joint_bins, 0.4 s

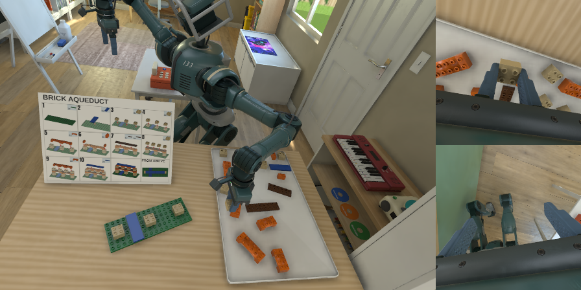R joints 149 47 -116 108 -49 98 -126, 359 -211 1074, 0 0 -100, 0 -100 0, 110. L joints 90 108 -82 94 -89 98 -37, 258 618 879, 0 -1 -100, -40 -92 1, 30. Torso joints 267. Base. Camera 645 894 1526, -52 -54 -66, -80 57 17

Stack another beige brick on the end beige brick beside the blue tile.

128 128 128 128 128 128 128 255 123 67 134 97 124 128 178 2 128 128 128 128
